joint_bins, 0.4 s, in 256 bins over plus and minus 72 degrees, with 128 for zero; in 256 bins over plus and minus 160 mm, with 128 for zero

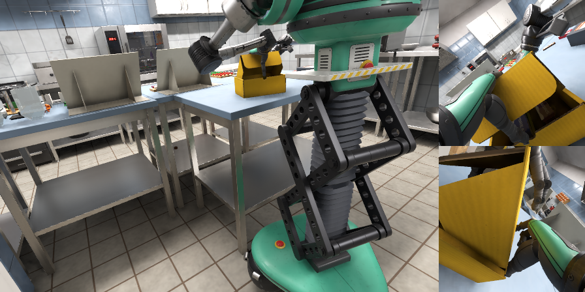R joints 63 13 -48 42 93 -68 -83, 619 -42 931, 15 21 -97, 1 98 21, 69, tips 16 -11 124, 15 104 124, 6 43 74, -10 40 66, -22 39 59. L joints 51 33 -70 114 -1 -71 70, 522 7 993, 44 -7 -89, -88 14 -45, 96, tips 15 25 115, 21 -119 116, 4 -119 117, -12 -120 114, -28 -117 92. Torso joints 328. Base. Camera -605 547 1117, 89 -22 -40, -28 -95 -9

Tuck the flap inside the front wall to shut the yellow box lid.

128 128 128 128 128 128 128 182 128 128 128 128 129 128 128 128 128 128 128 128 128 128 128 124 130 124 130 102 133 140 255 128 128 128 128 128 128 128 128 128 128 128 128 128 128 128 129 128 128 128
